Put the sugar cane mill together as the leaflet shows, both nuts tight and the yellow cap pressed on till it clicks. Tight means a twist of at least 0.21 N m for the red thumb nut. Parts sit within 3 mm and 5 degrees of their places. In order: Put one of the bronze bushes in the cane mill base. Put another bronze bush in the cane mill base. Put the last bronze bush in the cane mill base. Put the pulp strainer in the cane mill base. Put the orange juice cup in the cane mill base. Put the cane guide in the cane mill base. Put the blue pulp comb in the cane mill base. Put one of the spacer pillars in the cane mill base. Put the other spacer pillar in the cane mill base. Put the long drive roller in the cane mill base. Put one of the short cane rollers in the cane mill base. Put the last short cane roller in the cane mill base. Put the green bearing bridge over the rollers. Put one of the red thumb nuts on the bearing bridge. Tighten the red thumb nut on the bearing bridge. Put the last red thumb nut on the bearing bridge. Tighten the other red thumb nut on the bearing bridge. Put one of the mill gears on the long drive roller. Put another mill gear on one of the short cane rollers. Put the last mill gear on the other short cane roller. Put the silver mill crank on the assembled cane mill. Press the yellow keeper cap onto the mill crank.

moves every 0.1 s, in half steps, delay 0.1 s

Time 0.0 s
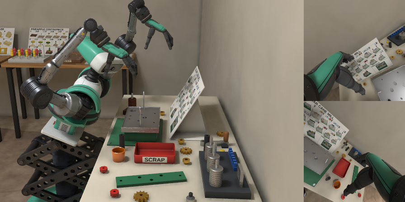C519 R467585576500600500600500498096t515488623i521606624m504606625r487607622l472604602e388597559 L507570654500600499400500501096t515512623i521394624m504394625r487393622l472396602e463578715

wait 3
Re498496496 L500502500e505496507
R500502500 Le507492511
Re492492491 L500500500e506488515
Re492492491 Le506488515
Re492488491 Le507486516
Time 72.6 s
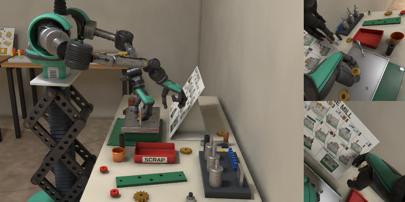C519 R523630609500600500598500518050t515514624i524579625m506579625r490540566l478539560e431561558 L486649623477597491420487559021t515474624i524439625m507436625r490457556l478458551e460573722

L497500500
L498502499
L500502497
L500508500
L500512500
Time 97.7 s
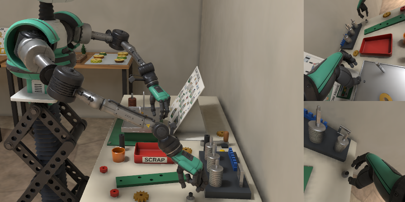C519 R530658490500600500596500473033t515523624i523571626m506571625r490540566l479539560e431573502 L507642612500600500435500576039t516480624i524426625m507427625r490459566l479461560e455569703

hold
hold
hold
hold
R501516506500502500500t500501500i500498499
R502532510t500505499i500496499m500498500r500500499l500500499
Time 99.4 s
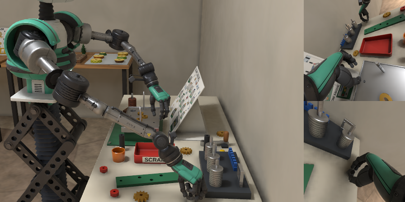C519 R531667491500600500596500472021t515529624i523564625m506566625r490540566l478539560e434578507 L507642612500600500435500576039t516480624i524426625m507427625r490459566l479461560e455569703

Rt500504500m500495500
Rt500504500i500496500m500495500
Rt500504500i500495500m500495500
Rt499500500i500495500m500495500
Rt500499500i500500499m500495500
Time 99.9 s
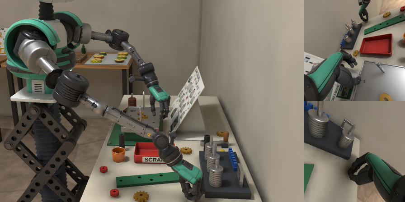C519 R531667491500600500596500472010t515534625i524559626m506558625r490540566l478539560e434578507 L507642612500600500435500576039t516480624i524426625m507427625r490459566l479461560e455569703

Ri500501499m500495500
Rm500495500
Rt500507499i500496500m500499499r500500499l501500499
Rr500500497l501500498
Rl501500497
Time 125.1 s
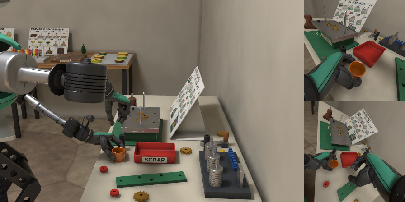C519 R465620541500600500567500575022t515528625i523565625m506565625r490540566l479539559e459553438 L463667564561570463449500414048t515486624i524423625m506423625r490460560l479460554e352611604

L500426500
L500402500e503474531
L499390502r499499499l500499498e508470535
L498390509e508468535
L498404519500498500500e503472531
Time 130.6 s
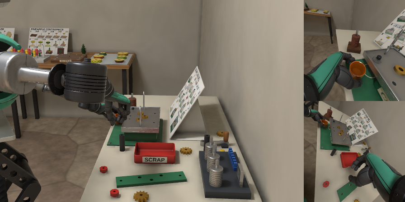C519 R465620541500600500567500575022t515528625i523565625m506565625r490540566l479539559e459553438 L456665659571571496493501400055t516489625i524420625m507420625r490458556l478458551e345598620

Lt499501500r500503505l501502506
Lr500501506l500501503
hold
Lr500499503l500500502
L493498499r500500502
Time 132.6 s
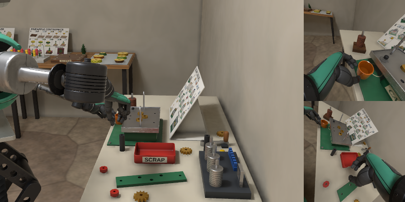C519 R465620541500600500567500575022t515528625i523565625m506565625r490540566l479539559e459553438 L448664660571571497495501400031t515476625i524431625m507431625r490460566l479460560e337597621

Lt500498500i500501500m500501500r500500499l500501500
Lr500500499
L504498498m500498501r500500501
L511500499m500499500r500500501
L521500499
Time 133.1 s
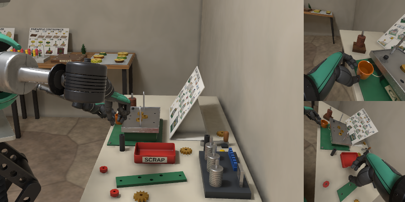C519 R465620541500600500567500575022t515528625i523565625m506565625r490540566l479539559e459553438 L449664659571571497495501400028t515475625i524432625m507432625r490460566l479461560e337597621

L527500499
L530500498e528502497
L531500497e531502497
L534500499e533504494
L534500499e534504489
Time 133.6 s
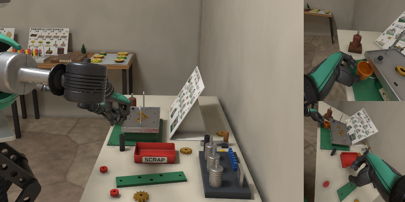C519 R465620541500600500567500575022t515528625i523565625m506565625r490540566l479539559e459553438 L455665659571571497495501400028t515475625i524432625m507432625r490460566l479461560e343598620

L534500499e536504488
L535498498e536502488
L528500497e529504490
Le517502496
L503500500
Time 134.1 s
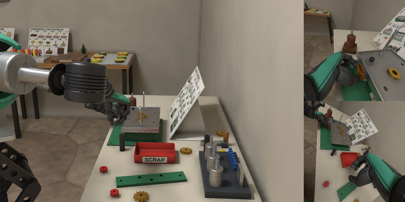C519 R465620540500600500567500574022t515528625i523565625m506565625r490540566l479539559e459553438 L463665659571571497495501400028t515475625i524432625m507432625r490460566l479461560e352599617

hold
hold
L504500501
L509500502
L512500502
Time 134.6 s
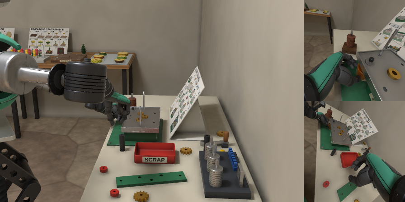C519 R465620541500600500567500574022t515528625i523565625m506565625r490540566l479539559e459553438 L464665659571571497495501400028t515475625i524432625m507432625r490460566l479461560e353599617

L509498502
L504498501
L502498501
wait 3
Lt500505500i500495500m500495500
Lt500508500i500492500m500492500
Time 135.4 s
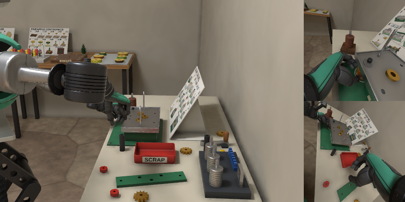C519 R465620541500600500567500575022t515528625i523565625m506565625r490540566l479539559e459553438 L466665659571571497495501400028t515475625i524432625m507432625r490460566l479461560e355599616

hold
hold
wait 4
L498500499
L496500499
L489498501
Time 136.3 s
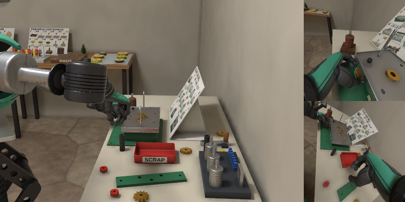C519 R465620541500600500567500575022t515528625i523565625m506565625r490540566l479539559e459553438 L466665659571571497495501400044t515482625i524424625m507424625r490460566l479461560e355599616

L477496502
L470492502
L469488500
L470470502
L470448502e455472530
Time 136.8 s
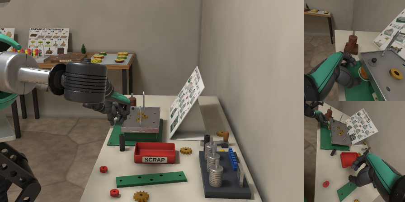C519 R465620541500600500567500575022t515528625i523565625m506565625r490540566l479539559e459553438 L460663659571571497495501400044t515483625i524424625m507424625r490460566l479461560e349598619

L470426502e451460535
L473416501e452456533
L479432501e463464524
L490464500
hold
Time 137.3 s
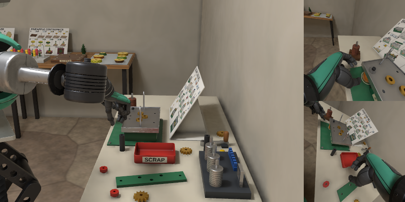C519 R465620541500600500567500575022t515528625i523565625m506565625r490540566l479539559e459553438 L454647660571570497495501400044t515483625i524424625m507424625r490460566l479461560e338590626

hold
L500500500
hold
hold
hold
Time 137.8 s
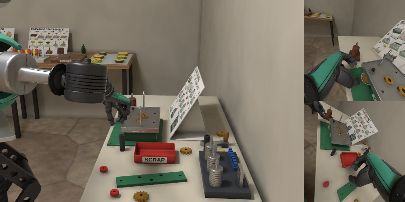C519 R465620541500600500567500575022t515528625i523565625m506565625r490540566l479539559e459553438 L453646660571571497495501400044t515483625i524424625m507424625r490460566l479461560e337589626

L493496502508510506500
L485494503515520513500
L479492504520526516500
L479494501522526518500
L480492502522526518500
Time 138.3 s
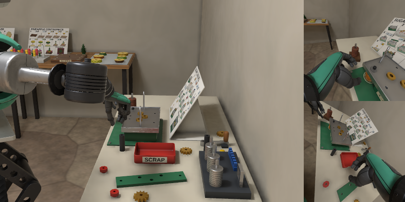C519 R465620541500600500567500575022t515528625i523565625m506565625r490540566l479539559e459553438 L451645660565576496484508402044t515483625i524424625m507424625r490460566l479461560e335587628

L480492502520526516500
L480492502520526516500
L480494502522526518500
L480492502522526518500
L479494501520526516500
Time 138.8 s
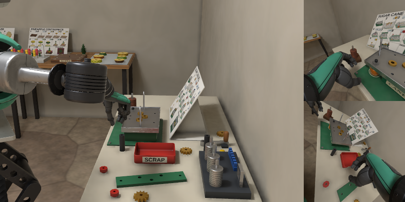C519 R465620541500600500567500575022t515528625i523565625m506565625r490540566l479539559e459553438 L445644661553585498460522411044t515483625i524424625m507424625r490460566l479461560e331581630

L479492501520526516500
L482494500520526516500
L480494502522526518500
L480494502522526518500
L479494501522526518500
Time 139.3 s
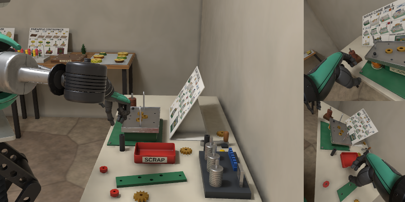C519 R465620541500600500567500575022t515528625i523565625m506565625r490540566l479539559e459553438 L440643661539592504438530427044t515483625i524424625m507424625r490460566l479461560e327575632

L480494499520526516500
L480494499520526516500
L482494500517524517500
L487496500511516512500
hold
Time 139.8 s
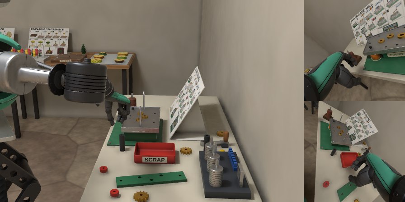C519 R465620541500600500567500575022t515528625i523565625m506565625r490540566l479539559e459553438 L434642662527595513420530448044t515483625i524424625m507424625r490460566l479461560e324570633

hold
L500498500500500500500
hold
L500500500 B502501500
B508506501
B517513501
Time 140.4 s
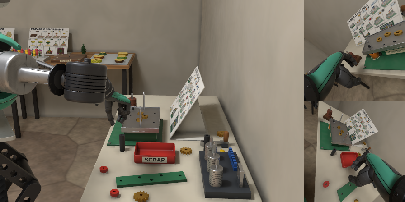C519 R465620541500600500567500575022t515528625i523565625m506565625r490540566l479539559e459553439 L434641662526595515418530452044t515483625i524424625m507424625r490460566l479461560e324570633

B526520501
B533524501
B537528502
B539530502
B539530501
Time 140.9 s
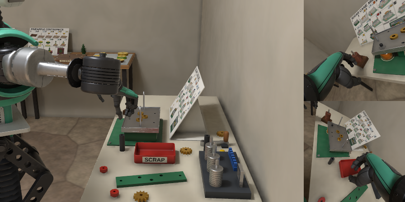C519 R472620559500600500566500575022t515528625i523565625m506565625r490540566l479539559e466553454 L440642680526596514418529451044t515483625i524424625m507424625r490460566l479461560e329570648

B536527501
B531523501
B524518501
B515511501
hold
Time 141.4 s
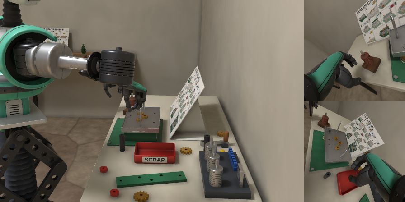C519 R480621578500600500566500575022t515528625i523565625m506565625r490540566l479539559e474553475 L447642699526596514418529451044t515483625i524424625m507424625r490460566l479461560e337570669

hold
hold
hold
hold
R538504479500510500500t500499499i500501500m500502500
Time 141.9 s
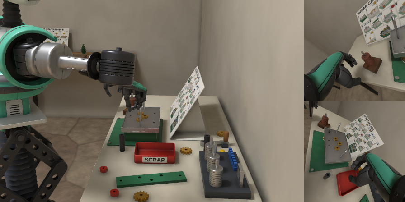C519 R479620577500600500566500575022t515528625i523565625m506565625r490540566l479539559e475553475 L447641698526595515418530451044t515483625i524424625m507424625r490460566l479461560e337570669

R573506449500520500500t500495499i500505500m500505500
R595508428500526500500m500505500
R594508427500526500500t500496500
R594508430500526500500
R594508432500526500500e480494468
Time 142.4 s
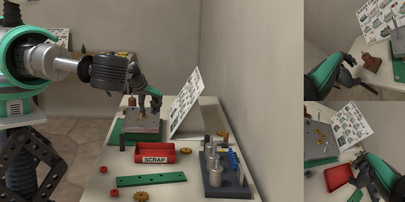C519 R498622564500600500578500562032t515523624i523570625m506570625r490540566l479539559e470554466 L447641698526595515418530451044t515483625i524424625m507424625r490460566l479461560e337570669

R594508435500526500500
R594506435500526500500
R593508431500526500500
R594506430500526500500
R594506432498526499500
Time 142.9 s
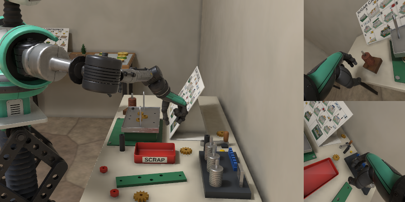C519 R521624547499600500590500544032t515523624i523570625m506570625r490540566l479539559e466554460 L447642699526596515418530451044t515483625i524424625m507424625r490460566l479461560e337570669

R593508434498526499500
R593508434498526499500
R593508434501526498500e510498513
R593508434501526498500
R593508431501526498500
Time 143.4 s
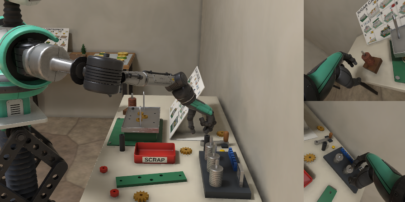C519 R544626530499600500597501523032t515523624i523570625m506570625r490540566l479539559e467555461 L447642699526596515418530451044t515483625i524424625m507424625r490460566l479461560e337570669

R591508433498526499500
R594508432498526499500
R594508435498526499500
R590512437500524500500
R570532449500520500500e526518560
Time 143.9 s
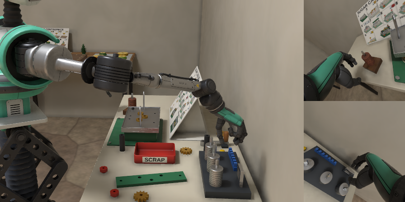C519 R567629513499600500600501501032t515523624i523570625m506570625r490540566l479539559e472556469 L447641699526596515418530451044t515483625i524424625m507424625r490460566l479461560e337570669

R550554464500514497500
R525570482
R509572495
R502552501498502499500
R500526500
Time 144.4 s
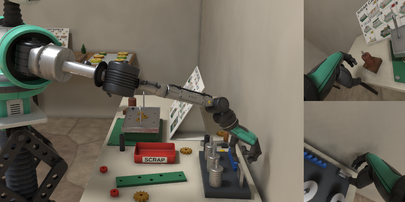C519 R576643506499600500600501493032t515523624i523570625m506570625r490540566l479539559e476563482 L447642699526596515418530451044t515483625i524424625m507424625r490460566l479461560e337570669

hold
hold
R499500502
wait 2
R500500500
R500502500500498500500t500502500i500499500m500497500
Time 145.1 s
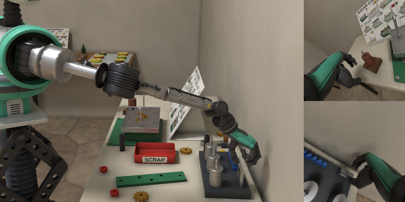C519 R576644506500600500600500492032t515523624i523570625m506570625r490540566l479539559e476565484 L447642699526596515418530451044t515483625i524424625m507424625r490460566l479461560e337570669

R498512506501496498500i501500500m500499500
R497526513501494498500t500507499i500498500m500497499r500500498l500500498
R497534513t500502500i500497500m500499500r499500500l500500501
R499534507502498501500t500502500i500499500m500498500l501500500
R500522500t500499501m500500501r500500501l500500501
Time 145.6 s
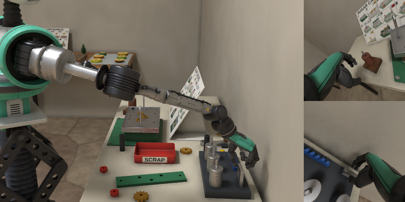C519 R576649508500600500600500495025t515528624i524569625m506568625r490540565l479539558e476568485 L447641699526596515418530451044t515483625i524424625m507424625r490460566l479461560e337570669

Rt500501500i500500501m500499500
Rt500506499i500497500m500497499r500500498l500500498
Rt500499500i500499500m500500499r500500501l501500500
Rm500501500r500500501l500500501
Rt500502501i500495500m500497501r500500501l500500501
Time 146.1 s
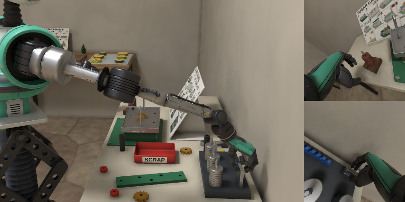C519 R576652508500600501600500495021t515530624i524567625m506565625r490540565l479539558e476570487 L447641699526596515418530451044t515483625i524424625m507424625r490460566l479461560e337570669

Rt500503500i500496500m500497501
Rt500505500i500495500m500495500
Rt500505500i500495500m500495500
Rm500495500
Rt500504500i500495500m500495500
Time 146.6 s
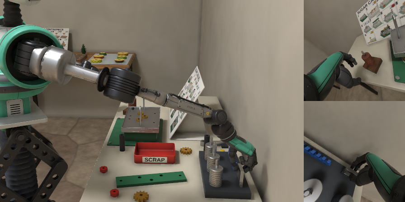C519 R576652508500600501600500495015t515532624i524562625m506562625r490540566l478539559e476570487 L447642699526596515418530451044t515483625i524424625m507424625r490460566l479461560e337570669

Rt500504500i500495500m500495500
Rt500501499i500499499m500499499
Rt500508497i499497498m500497498r500500499l500500499
Rt501515495i498495498m500495497r500500497l501500497
Rt501518494i498493498m499492497
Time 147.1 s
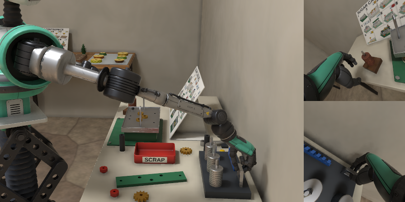C519 R576652508500600501600500495009t515534624i524558625m506558625r490540566l478539559e476570487 L447642699526596515418530451044t515483625i524424625m507424625r490460566l479461560e337570669

Ri499492497m499492496r500500497
Ri499491497m499491496r500500497l501500498
Rl501500498
Ri498492497r500500497l500500498
Rr500500497l500500498
hold
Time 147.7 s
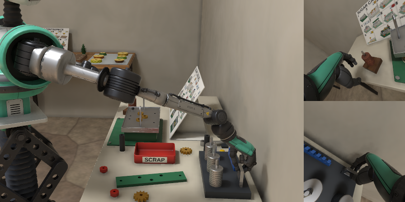C519 R576652508500600501600500495007t515536624i523558625m506558625r490540560l479539555e476570487 L447642699526596515418530451044t515483625i524424625m507424625r490460566l479461560e337570669

Rt502516494r500501497l500501498
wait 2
Rr500501499l500501499
R497498500
hold
Rr499501499l500501499
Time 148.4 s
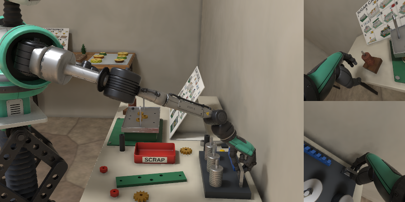C519 R576652508500600501600500495007t515536624i523558625m506558625r490541557l478541552e476570487 L447642699526596515418530451044t515483625i524424625m507424625r490460566l479461560e337570669

R500498500
R500494500
R500478500
R500452500
R498420499e499452463
R497396500e494440457
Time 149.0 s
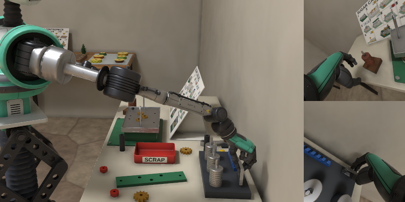C519 R576648508500600500600500495007t515536624i523558625m506558625r490542556l478542551e476567485 L447642699526596515418529451044t515483625i524424625m507424625r490460566l479461560e337570669

R497382500
R499378502500498500500
R496380505
R492388509
R481404520
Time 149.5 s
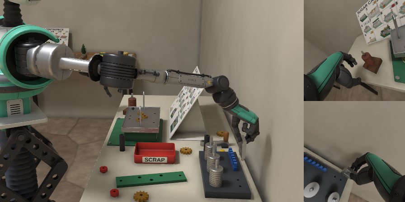C519 R576621509501600500600499495007t515536624i523558625m506558625r490542556l478542551e474555475 L447642699526596515418530451044t515483625i524424625m507424625r490460566l479461560e337570669

R469422534
R455444551
R446462567e496478489
R433480579
R426492587
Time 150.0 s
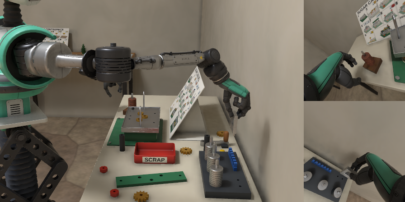C519 R568603518501600501600499495007t515536624i523558625m506558625r490542556l478542551e472549470 L447641699526596515418530451044t515483625i524424625m507424625r490460566l479461560e337570669

R422494592
R421498593499498502500
R421500593
R422500592e513488531
R422498592e515486538
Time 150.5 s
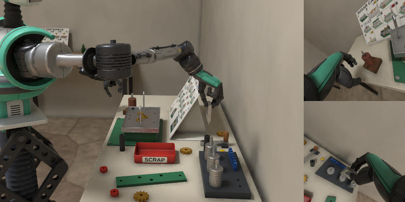C519 R549603541501600500600499496007t515536624i523558625m506558625r490542556l478542551e473548472 L447641699526596515418530451044t515483625i524424625m507424625r490460566l479461560e337570669

R422496592e516486544
R421500593e518492554
R422498592e517492558
R422498592t501516494r500501500e516492565
R422498592500498503500e514492568
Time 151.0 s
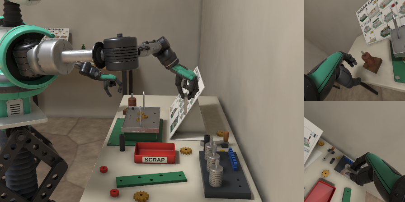C519 R530603564501600500600499496007t515536624i523558625m506558625r490542556l478542551e477545484 L447642699526596515418530451044t515483625i524424625m507424625r490460566l479461560e337570669

R422496592e512494577
R422496592e508494582
R422498592e504494583
R422498592e499496590
R421500590e494500593
